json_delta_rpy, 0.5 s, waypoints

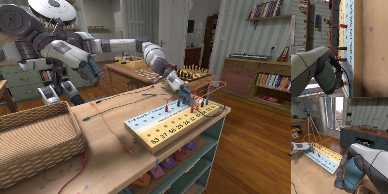R 765 -192 228, 0 48 -88, 100 0 0, 11, tips 24 36 133, 26 81 135, 9 54 93. L 1002 229 63, 64 42 -64, -60 80 -7, 0, tips 24 -44 133, 27 -70 136, 9 -56 79. Camera 1193 -467 372, -53 74 -41, 82 58 -2

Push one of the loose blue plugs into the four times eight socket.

{"right": {"position": {"x": -0.1, "y": 0.1, "z": 0.1}, "grip": 0.10, "thumb": {"thumb_x": -0.1, "thumb_y": 0.1, "thumb_z": 0.0}, "index": {"index_x": -0.1, "index_y": -0.1, "index_z": 0.0}, "middle": {"middle_x": 0.0, "middle_y": 0.0, "middle_z": 0.1}}, "left": {"position": {"x": 2.6, "y": -1.9, "z": -6.7}, "rotation": {"roll": 2.6, "pitch": 2.0, "yaw": 0.0}, "thumb": {"thumb_x": 1.2, "thumb_y": -5.1, "thumb_z": -1.9}, "index": {"index_x": 0.8, "index_y": 5.2, "index_z": -3.0}, "middle": {"middle_x": 0.0, "middle_y": -0.1, "middle_z": 0.0}}}
